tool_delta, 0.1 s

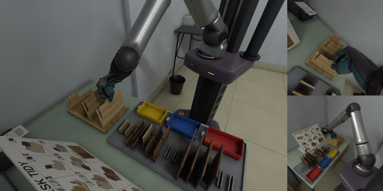R -174 416 463, -1 100 0, -88 -1 47, 2, tips 16 40 124, 21 57 125, 4 56 124, -10 40 66, -21 39 60. Base. Camera 558, -3 66 75, 100 5 0

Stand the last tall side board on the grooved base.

R500500500500500500505t500497499i500502500m501503500r500500500l499500500 B500500500
